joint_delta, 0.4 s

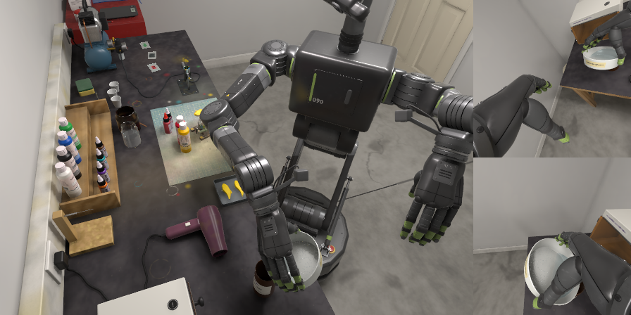R joints 80 12 -63 65 75 -57 37, 622 79 172, -16 52 -84, 94 33 3, 96, tips 16 -23 117, 22 115 119, 5 115 121, -12 116 117, -28 106 101. L joints 111 58 -78 107 79 -89 49, 489 262 299, 0 0 -100, -100 0 0, 96, tips 15 12 123, 21 -106 124, 4 -106 125, -13 -107 122, -28 -104 102. Torso joints 282. Camera 998 96 856, -63 -30 -72, -44 90 1

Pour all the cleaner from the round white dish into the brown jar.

R496502509498512501496500t494510503i497479506m502490502r502488504l500500500
